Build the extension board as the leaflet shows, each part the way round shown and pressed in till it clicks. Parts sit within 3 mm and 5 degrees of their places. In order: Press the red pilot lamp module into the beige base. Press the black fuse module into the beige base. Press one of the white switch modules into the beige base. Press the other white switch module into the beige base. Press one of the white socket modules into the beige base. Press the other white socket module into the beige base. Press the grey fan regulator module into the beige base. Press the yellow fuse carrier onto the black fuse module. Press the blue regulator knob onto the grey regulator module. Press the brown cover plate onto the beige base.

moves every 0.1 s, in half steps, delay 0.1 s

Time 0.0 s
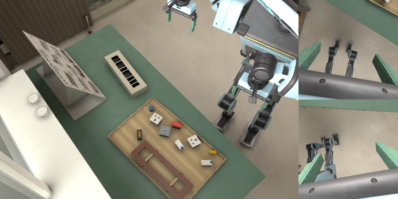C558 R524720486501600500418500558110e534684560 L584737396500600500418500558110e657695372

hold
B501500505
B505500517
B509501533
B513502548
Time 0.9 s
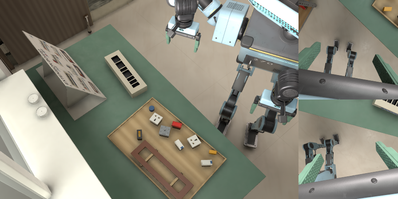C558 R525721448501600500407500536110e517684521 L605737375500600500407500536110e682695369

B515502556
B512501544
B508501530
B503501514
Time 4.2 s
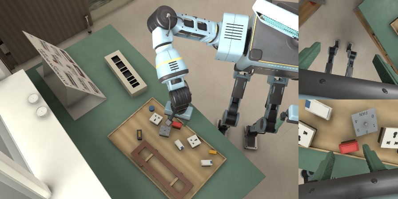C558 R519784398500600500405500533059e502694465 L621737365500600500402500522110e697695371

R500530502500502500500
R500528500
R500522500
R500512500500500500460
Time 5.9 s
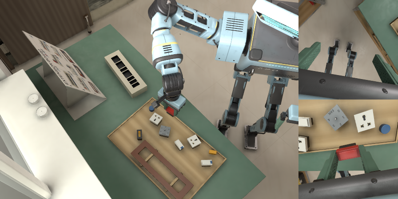C558 R509770410500600499431501573044e504691485 L621737365500600501402500522110e697695371

R450488554502564500500e525472545
R452492555500564500500e528468537
R452494553500566502500
R453496551500566502500
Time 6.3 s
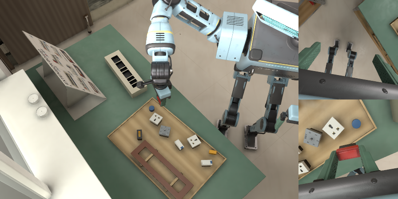C558 R498767422500600499475501597044e510685494 L621737365500600501402500522110e697694371

R453496551502564500500
R452498553500564500500
R452500555500564500500
R452500555500564500500
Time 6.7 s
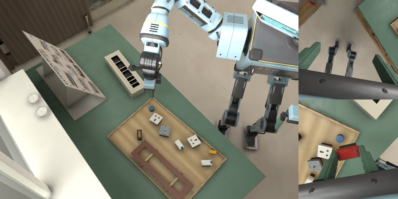C558 R488767433501600499526500597044e515681499 L621737365500600501402500522110e697695371

R450504556502564502500
R445508561502564502500e515486505
R442514565500562500500e510492504
R450522556500550500500
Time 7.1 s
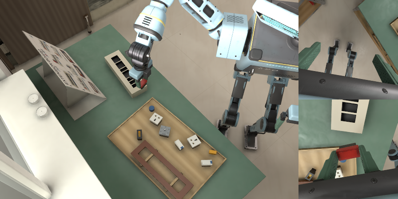C558 R476768446500600500569500573044e518678501 L621737365500600501402500522110e697695371

R462528542500536502500
R480532523500520502500
R493528507
R498518500
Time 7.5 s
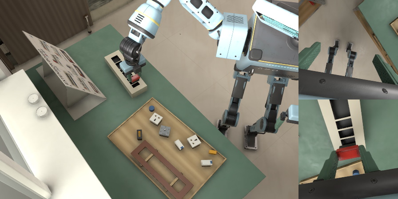C558 R470775454500600499584500555044e516680501 L621737365500600500402500522110e697695371

hold
hold
hold
R502514502
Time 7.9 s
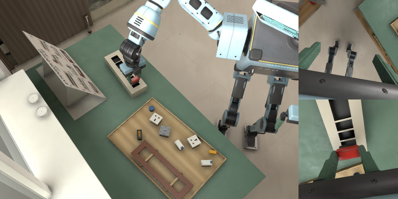C558 R469776454500600500584500555044e515681500 L621737365500600500402500522110e697695371

R504530503
R502530502
R500522500
R500520500
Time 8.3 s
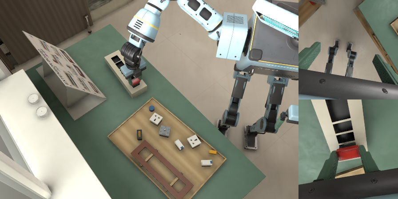C558 R470782454500600500584500555044e514683500 L621737365500600501402500522110e697695371

R500522502
R500524502
R500526502
R500526502
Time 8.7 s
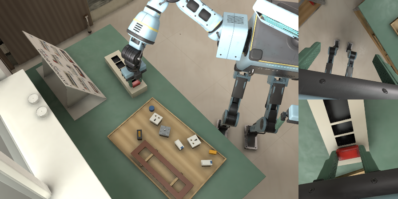C558 R470785454500600499584501555044e512684499 L621737365500600500402500522110e697695371

R500532502502498498500
R500526502
hold
R502516502
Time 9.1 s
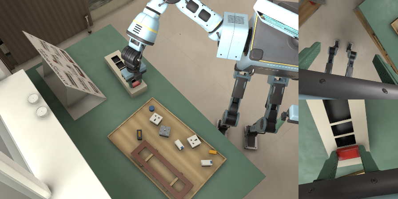C558 R470786454500600500583500555044e511685498 L621737365500600501402500522110e697695371

R502506502
R502498502
R500492502
R500490502
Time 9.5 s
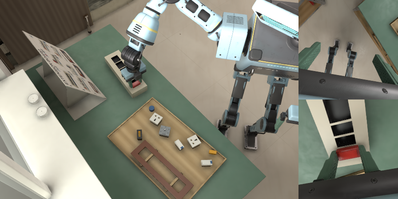C558 R470786454501600500583499556044e512685499 L621737365500600501402500522110e697695371

hold
hold
hold
R500504500
R500508500500500502514
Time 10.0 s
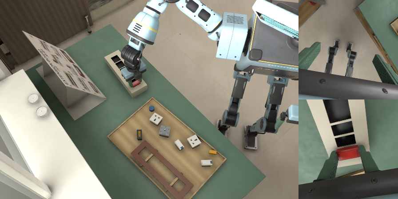C558 R470786454501600500583500555044e512684499 L621737365500600500402500522110e697695371

hold
hold
R500500500
R500498500
R500482500
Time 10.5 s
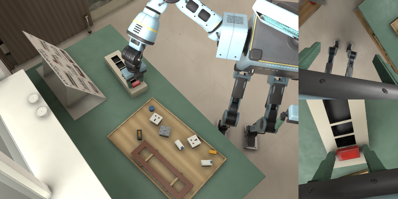C558 R470786454500600500583500556058e512684499 L621737365500600500402500522110e697695371

R501464496
R503456472500494500500
R505458446500486500500
R507470424500476498500
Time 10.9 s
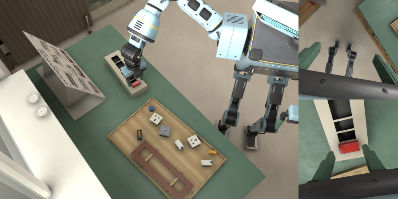C558 R470778450500600500581501558058e513682498 L621737365500600500402500522110e697695371

R509484412500466498500
R509492414500462500500
R508496420500464500500
R507498422500464500500
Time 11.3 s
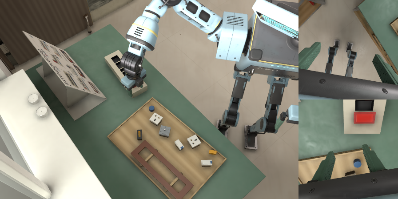C558 R472775432500600500564500577058e507687490 L621737365500600500402500522110e697695371

R507500426500462500500
R506500428500462500500
R509502426500462500500
R509504424498462500500e485522445
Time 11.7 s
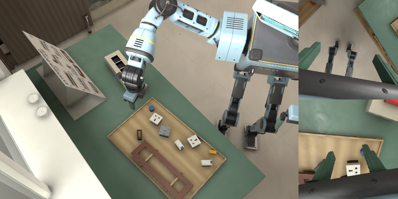C558 R473774415500600501539499592058e502694480 L621737365500600500402500522110e697695371

R507506424498464500500e492514438
R508508418500464500500
R508512416500464500500
R507520422498468500500
